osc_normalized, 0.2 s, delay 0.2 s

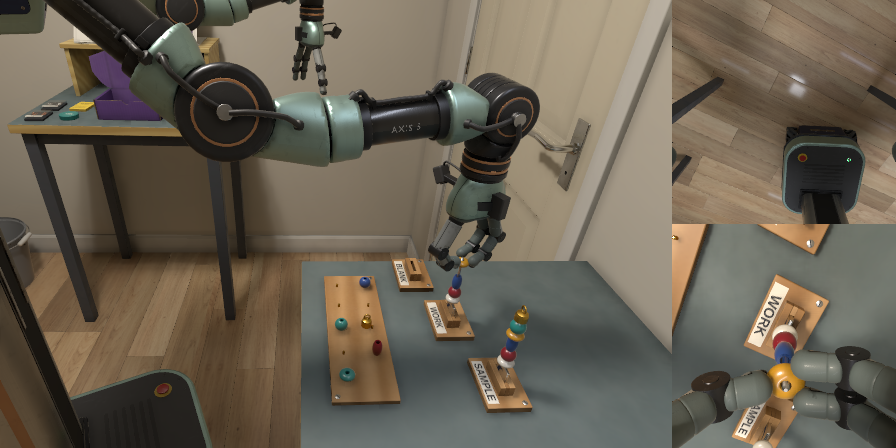R 577 -462 116, 0 1 -100, 100 9 0, 10, tips 0 -15 129, 12 12 130, -12 12 131. L 657 237 208, 0 0 -100, 0 -100 0, 126, tips 0 75 145, 12 -74 147, -12 -74 147. Base. Camera 154 -836 502, 42 74 -52, 88 -46 4

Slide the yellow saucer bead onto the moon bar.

[-0.001, -0.002, -0.026, 0.000, 0.000, 0.000, 1.00, 0.000, 0.000, 0.000, 0.000, 0.000, 0.000, 0.000, 0.000, 0.000, 0.000, 0.000, 0.000, 0.000, 0.000, 0.000, -1.00, 0.000, 0.000, 0.000, 0.000, 0.000, 0.000, 0.000, 0.000, 0.000, 0.000, 0.000, 0.000]
